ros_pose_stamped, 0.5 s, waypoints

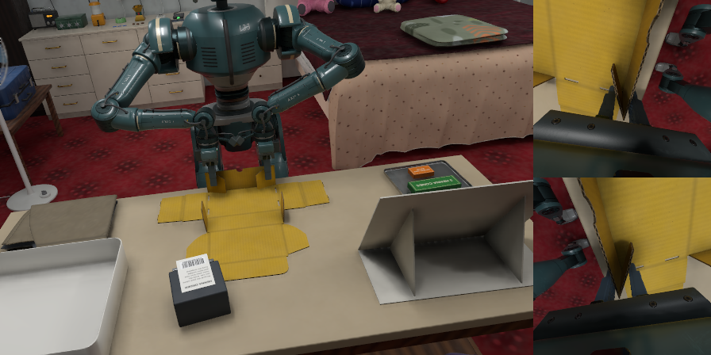R 353 -104 847, 12 -1 -99, 99 -4 12, 23. L 358 73 846, 13 0 -99, -99 4 -13, 22. Base. Camera 1644 -45 1593, -86 8 -51, 13 99 -8
right_pose: {position: {x: 0.3531, y: -0.1041, z: 0.8470}, orientation: {x: 0.720, y: 0.692, z: 0.039, w: 0.045}}
right_gripper: {position: 0.0227}
left_pose: {position: {x: 0.3581, y: 0.0733, z: 0.8460}, orientation: {x: -0.691, y: 0.720, z: -0.045, w: 0.044}}
left_gripper: {position: 0.0217}
base: {forward: 0.0000, left: 0.0000, turn_left: 0.000}

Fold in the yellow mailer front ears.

right_pose: {position: {x: 0.3597, y: -0.1359, z: 0.8480}, orientation: {x: 0.719, y: 0.692, z: 0.039, w: 0.044}}
right_gripper: {position: 0.0517}
left_pose: {position: {x: 0.3686, y: 0.1033, z: 0.8469}, orientation: {x: -0.688, y: 0.723, z: -0.045, w: 0.045}}
left_gripper: {position: 0.0516}
base: {forward: 0.0001, left: -0.0002, turn_left: 0.000}
